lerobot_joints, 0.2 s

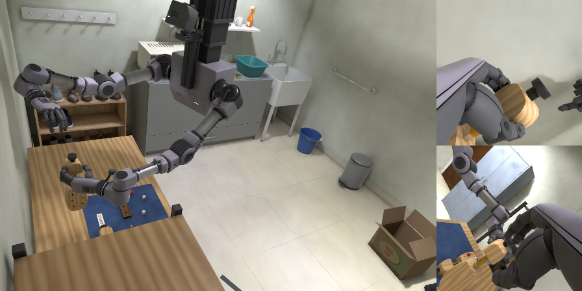R joints 73 11 41 74 -111 -86, 664 -180 472, 11 48 -87, -23 86 45, 54, tips 15 12 125, 24 81 126, 5 81 126, -11 40 66, -27 38 60. L joints 48 -4 46 88 -63 5, 691 -28 377, -22 -97 6, -98 22 0, 50, tips 14 -15 124, 24 -81 125, 5 -80 125, -12 -43 56, -28 -40 51. Torso joints 626. Base. Camera 1170 908 1200, -72 -44 -54, -61 77 18
{"right_j1.pos": 72.5, "right_j2.pos": 10.9, "right_j3.pos": 41.1, "right_j4.pos": 74.1, "right_j5.pos": -110.6, "right_j6.pos": -85.7, "right_grip.pos": 56, "right_thumb_x.pos": 15.0, "right_thumb_y.pos": 12.4, "right_thumb_z.pos": 124.5, "right_index_x.pos": 23.6, "right_index_y.pos": 81.3, "right_index_z.pos": 125.5, "right_middle_x.pos": 5.0, "right_middle_y.pos": 81.4, "right_middle_z.pos": 125.5, "right_ring_x.pos": -11.3, "right_ring_y.pos": 40.3, "right_ring_z.pos": 66.1, "right_little_x.pos": -27.1, "right_little_y.pos": 37.8, "right_little_z.pos": 59.6, "left_j1.pos": 48.4, "left_j2.pos": -3.7, "left_j3.pos": 45.5, "left_j4.pos": 88.4, "left_j5.pos": -62.7, "left_j6.pos": 5.3, "left_grip.pos": 52, "left_thumb_x.pos": 14.4, "left_thumb_y.pos": -15.2, "left_thumb_z.pos": 124.3, "left_index_x.pos": 23.6, "left_index_y.pos": -80.9, "left_index_z.pos": 125.1, "left_middle_x.pos": 5.0, "left_middle_y.pos": -79.7, "left_middle_z.pos": 125.3, "left_ring_x.pos": -11.8, "left_ring_y.pos": -43.2, "left_ring_z.pos": 56.0, "left_little_x.pos": -27.8, "left_little_y.pos": -40.4, "left_little_z.pos": 51.0, "t1.pos": 626.0, "forward.pos": 0.0, "left.pos": 0.0, "turn_left.pos": 0.0}

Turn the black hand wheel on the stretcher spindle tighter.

{"right_j1.pos": 72.7, "right_j2.pos": 10.9, "right_j3.pos": 40.7, "right_j4.pos": 74.0, "right_j5.pos": -110.5, "right_j6.pos": -85.9, "right_grip.pos": 56, "right_thumb_x.pos": 15.1, "right_thumb_y.pos": 12.4, "right_thumb_z.pos": 124.5, "right_index_x.pos": 24.0, "right_index_y.pos": 80.8, "right_index_z.pos": 125.6, "right_middle_x.pos": 5.0, "right_middle_y.pos": 81.4, "right_middle_z.pos": 125.5, "right_ring_x.pos": -11.4, "right_ring_y.pos": 40.3, "right_ring_z.pos": 65.9, "right_little_x.pos": -27.1, "right_little_y.pos": 37.8, "right_little_z.pos": 59.7, "left_j1.pos": 48.6, "left_j2.pos": -3.7, "left_j3.pos": 45.4, "left_j4.pos": 88.5, "left_j5.pos": -62.7, "left_j6.pos": 5.3, "left_grip.pos": 37, "left_thumb_x.pos": 19.5, "left_thumb_y.pos": -50.2, "left_thumb_z.pos": 114.4, "left_index_x.pos": 22.6, "left_index_y.pos": -63.5, "left_index_z.pos": 122.3, "left_middle_x.pos": 5.0, "left_middle_y.pos": -61.3, "left_middle_z.pos": 120.1, "left_ring_x.pos": -11.7, "left_ring_y.pos": -43.3, "left_ring_z.pos": 56.0, "left_little_x.pos": -27.6, "left_little_y.pos": -40.5, "left_little_z.pos": 51.0, "t1.pos": 626.1, "forward.pos": -2.6, "left.pos": -3.7, "turn_left.pos": -0.3}
